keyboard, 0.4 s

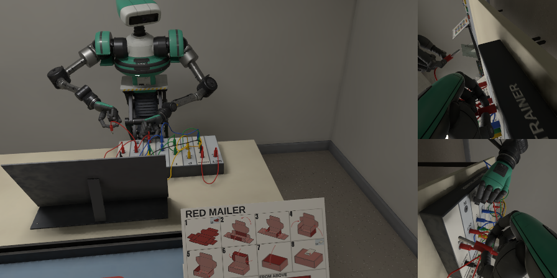R -453 772 1523, 23 66 -72, 96 -2 29, 2, tips 18 34 107, 19 57 108, 7 45 63, -10 43 56, -22 42 51. L -288 848 1542, 10 46 -88, 99 5 13, 2, tips 13 -35 106, 18 -57 109, 7 -46 63, -10 -43 55, -22 -42 51. Base. Camera 924, 0 48 88, 100 0 0

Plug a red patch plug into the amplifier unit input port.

R> x2 L> f4 x2
